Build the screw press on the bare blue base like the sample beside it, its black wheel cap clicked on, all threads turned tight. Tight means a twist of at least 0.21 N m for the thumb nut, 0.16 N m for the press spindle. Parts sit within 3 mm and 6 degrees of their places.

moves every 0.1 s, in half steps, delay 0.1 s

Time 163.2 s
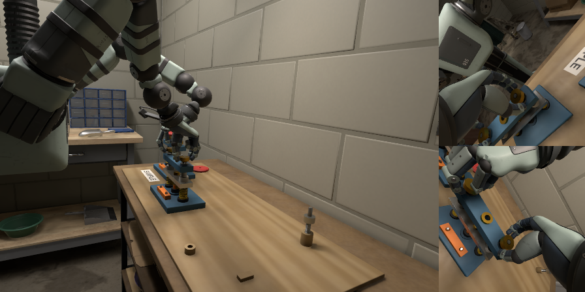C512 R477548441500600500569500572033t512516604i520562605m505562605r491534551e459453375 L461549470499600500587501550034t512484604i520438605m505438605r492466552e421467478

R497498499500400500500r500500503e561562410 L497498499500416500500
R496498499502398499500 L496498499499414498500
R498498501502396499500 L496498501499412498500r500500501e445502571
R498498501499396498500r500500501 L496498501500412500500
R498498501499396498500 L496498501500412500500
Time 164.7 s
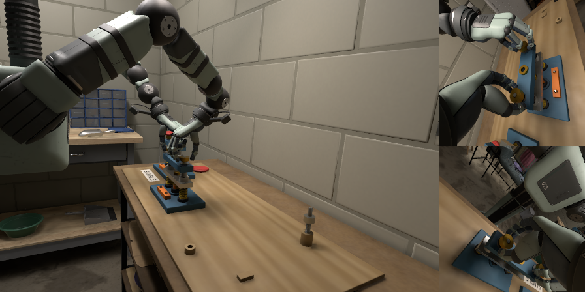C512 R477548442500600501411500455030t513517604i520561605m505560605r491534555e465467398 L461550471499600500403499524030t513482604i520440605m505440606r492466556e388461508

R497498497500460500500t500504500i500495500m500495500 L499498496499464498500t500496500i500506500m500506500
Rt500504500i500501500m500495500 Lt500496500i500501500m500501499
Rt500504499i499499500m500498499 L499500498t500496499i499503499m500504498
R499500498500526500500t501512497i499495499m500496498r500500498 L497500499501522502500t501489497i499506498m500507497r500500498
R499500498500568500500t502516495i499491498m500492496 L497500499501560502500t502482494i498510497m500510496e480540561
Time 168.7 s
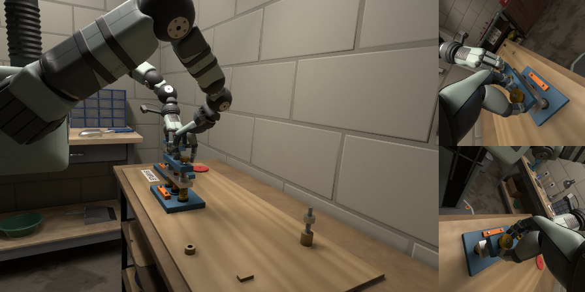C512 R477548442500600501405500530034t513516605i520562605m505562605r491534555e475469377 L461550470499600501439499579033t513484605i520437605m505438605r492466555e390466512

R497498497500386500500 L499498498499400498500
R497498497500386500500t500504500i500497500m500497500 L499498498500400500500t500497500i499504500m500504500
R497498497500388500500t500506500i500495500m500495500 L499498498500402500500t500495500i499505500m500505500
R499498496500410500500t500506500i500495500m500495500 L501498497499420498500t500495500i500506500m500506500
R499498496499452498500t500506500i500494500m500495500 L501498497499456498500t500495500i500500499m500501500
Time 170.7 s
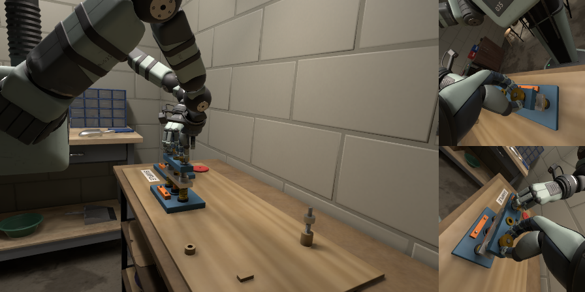C512 R477548441500600500495500600021t512522604i520557605m505556605r491535548e470464357 L462549470500600500539500592021t513478604i520443605m505444605r492465548e410467498

R496500499500610500500e468460544 L494498500502596499500
R496500501499608498500t502512497i499494499m500495498e467464574 L494498500503594501500t501489497i499506499m500505499
R496500501499606498500t500502500i500499500m500499500r500499500e467472597 L494498500501592502500t500498500i500501500m500501500
R496498501500594500500t500499500i500501500m500501500r500499501 L496498501500582500500t501500500i500499500m500499500
R499498503500558500500 L496498501500548500500t500500499
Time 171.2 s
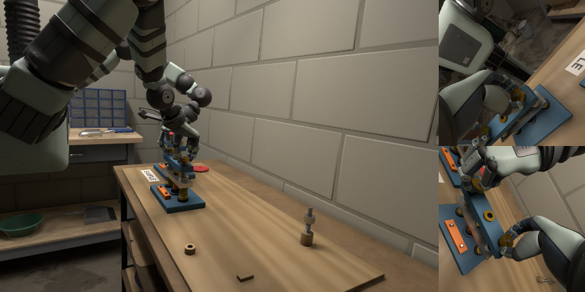C512 R477548441500600500578500563024t512521605i520558606m506557605r491535548e461454375 L461549470499600500595500533024t513480604i520442605m505444605r492465548e422467475

Rt500500499i500501500m500501500 L496498501500516500500i500499500m500499500
R498500501500504500500t501500500 L498498501500502500500t500500499i500499500m500499500
R498500501t501497500i500504500m500504500 Lt500503500i500496500m500496500
Rt501496500m500505500r500499503 Li500497500m500495500
Rr500499505
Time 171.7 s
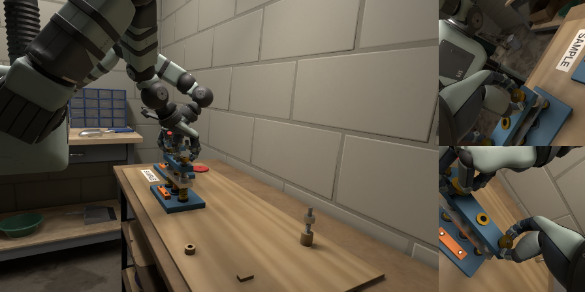C512 R477548441500600500584499555031t512517605i520561605m506561605r491535549e459453379 L461549470499600500597501525030t513482604i520439605m505440605r492465548e423468472

Rt500499500 Li500499500r500501504
Rr500500504 L496500501
Lr500501505
Lt500500501r500500504
Lr500500503
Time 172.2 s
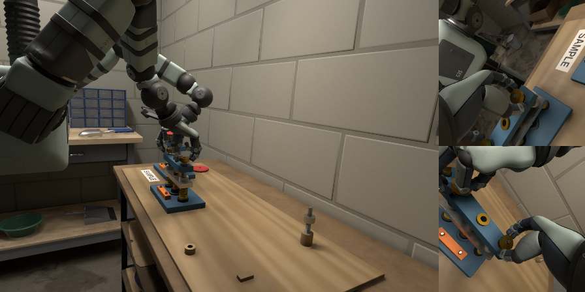C512 R477548441500600500584500555034t512516605i520562605m506563605r491534555e459453379 L461549471499600500597501525033t512484604i520438605m505438605r492466553e423467472

Lr500500502
hold
R497498499500476500500 L498498501500478500500
R497500499500438500500e556534421 L498498501499444498500
R497500499500410500500 L497500499499422498500
R500500500500400500500 L499500498500412500500
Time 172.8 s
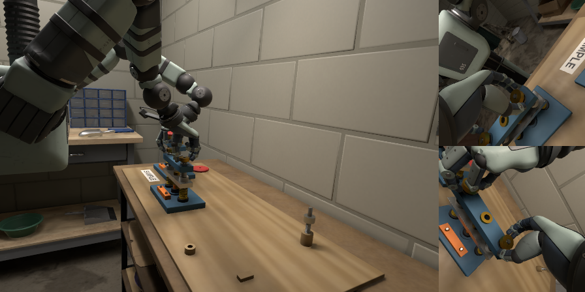C512 R477548441500600500571500571034t512516605i520562605m506563605r491534555e463456371 L461549471500600500590500543033t512484605i520438605m505437605r492466555e421467478

R500498500500396500500 L497498499500410500500
R497498499502392499500 L496498501500406500500
R496496499501388497500 L494498502500404500500
R496498501501386497500 L496498501499402498500
R496500501500384500500 L496498501499402498500e430502563
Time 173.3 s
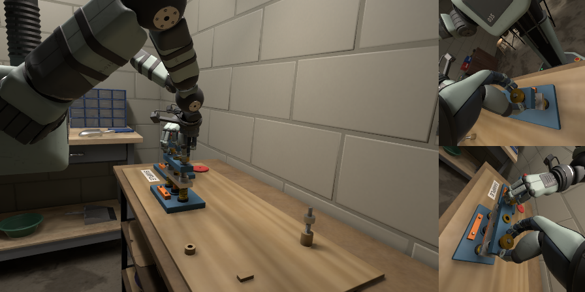C512 R477548441500600500474500596034t512516605i520562605m506563605r491534555e475470356 L461549470499600501521499598033t512484605i520438605m505437605r492466555e404466503

R497500499500384500500 L498498501497402499500
R497498499500386500500 L498500501498402501500
R496498499500388500500 L497498499500402500500
R496500499500386500500 L499498498502402499500
R495500497500386500500 L499498498501402497500
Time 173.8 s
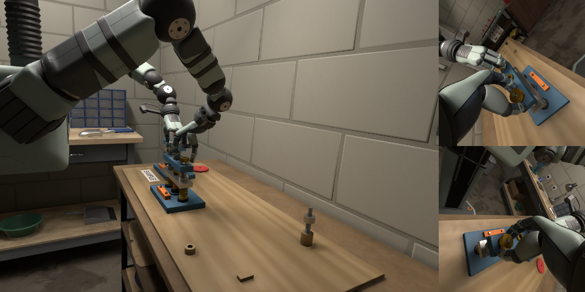C512 R477548442500600501404500527034t512516605i520562605m506563605r491534555e473468382 L461550471499600500436499577033t512484605i520438605m505437605r492466555e389464511

R497498497500388500500t500503500i500498500m500497500 L499498498499400498500t500497500i500502500m500502500
R497498497500388500500t500506500i500495500m500495500 L499498498500400500500t500494500i500505500m500505500
R499498496500398500500i500495500m500495500 L499498498500410500500
R499498496500438500500t500505500i500494500m500494500 L501498496499444498500t500494500i500502500m500505500
R499498496500478500500t500499500i500494500m500494500 Lt500499500i499501500m500501500
